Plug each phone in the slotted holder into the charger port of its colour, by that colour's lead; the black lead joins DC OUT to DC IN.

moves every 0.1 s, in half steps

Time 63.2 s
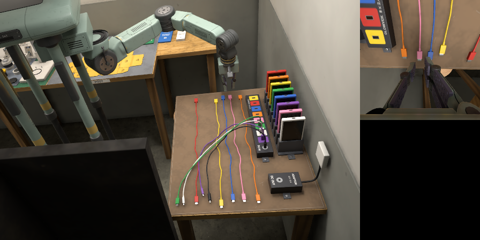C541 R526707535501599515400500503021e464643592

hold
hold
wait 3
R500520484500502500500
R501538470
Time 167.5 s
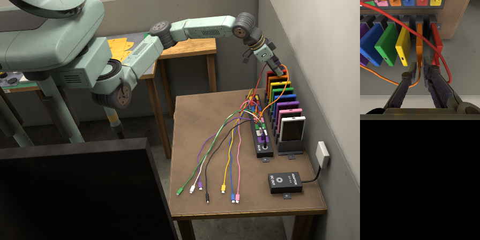C541 R573676508555584497505500600016e461644551

hold
hold
R488494499
R476488502
R467480502
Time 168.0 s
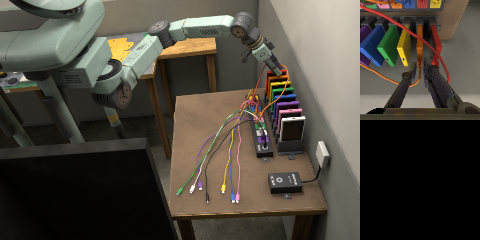C541 R571675508555583497505500600016e460643552

R464478501
R467480502
R476486502
R487492500
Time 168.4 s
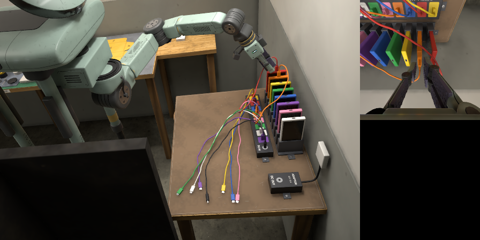C541 R564671508555583497505500600016e455641555

hold
hold
hold
hold
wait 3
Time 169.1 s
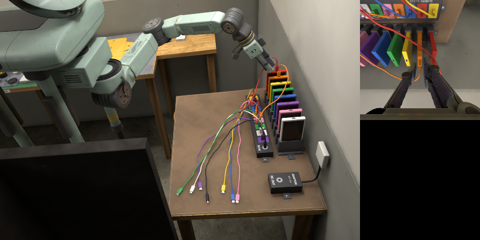C541 R563671508555584497505500600016e454641555

R490474499500500500504
R478450496498498501500
R461434482497492504500
R454434461497484506500
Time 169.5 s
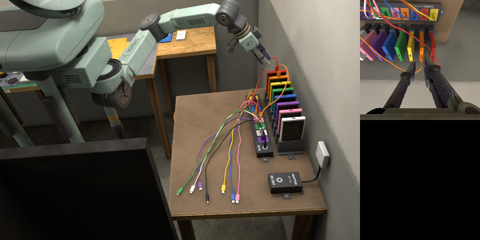C541 R558660506554584498502501600020e453636555

R457458437494476510500
R461482419491468514500
R465498414490466515500
R465502414490466515500
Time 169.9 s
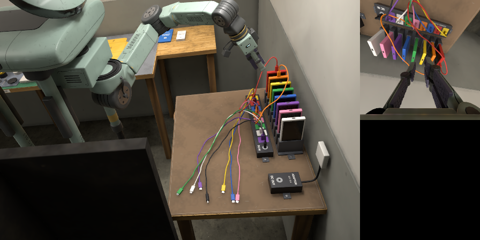C541 R550656489546589504479506597020e457625549

R464502413490466515500
R464500413490466515500e557490454
R466500412490466515500e565506451
R467504413490466515500e558500448
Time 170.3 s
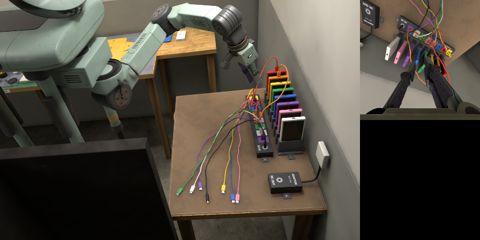C541 R542656471535593508455510589020e469622539

R467502413489466513500
R464500413489466513500
R465502414490466515500
R464508413490466515500
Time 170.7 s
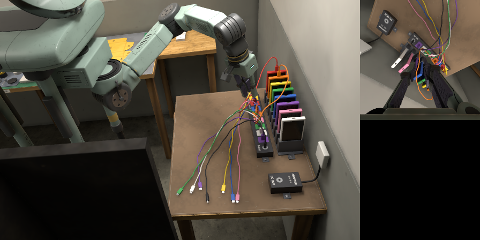C541 R535657452523597508433510573020e478618527

R461518414490466515500
R458528418491466512500
R457542421491468512500
R454558423489468513500
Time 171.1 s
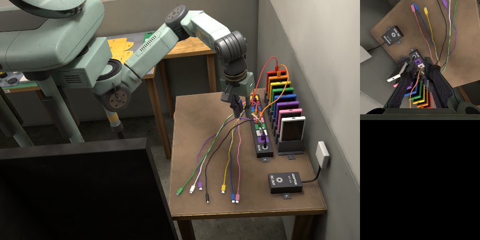C541 R526664435513599506416507554020e485617515

R455572433491472512500
R456582444492476511500
R457592455493478508500
R462596464492482507500
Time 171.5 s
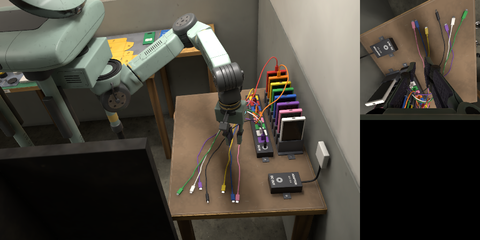C541 R517682424505600503408504539020e490622510

R463596470494484506500
R462598473494486506500
R467586477496488505500
R473572480496490505500
